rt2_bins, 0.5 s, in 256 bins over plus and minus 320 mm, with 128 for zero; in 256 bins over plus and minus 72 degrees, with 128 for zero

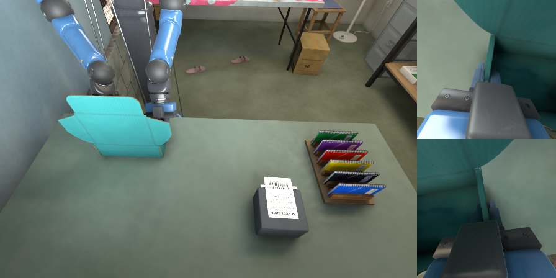R 458 21 864, 57 -5 -82, 4 -100 8, 16. L 451 234 877, 61 9 -78, 4 -100 -8, 14. Base. Camera 880 422 1455, -60 -4 -80, -8 100 1

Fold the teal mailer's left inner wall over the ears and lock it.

0 128 128 128 128 128 128 222 128 128 128 128 128 128 230 128 128 128
